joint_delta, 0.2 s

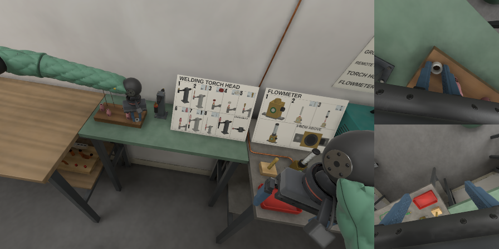R joints -37 86 65 119 101 -116 28, 498 -611 1212, 0 0 -100, 0 100 0, 110. L joints 94 25 -107 90 -87 75 -79, 833 26 895, 0 0 -100, -61 79 0, 22. Torso joints 664. Base. Camera 289 -422 1604, 65 19 -73, 38 -92 10

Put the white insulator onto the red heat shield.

L511504508506509512500494 B500500500
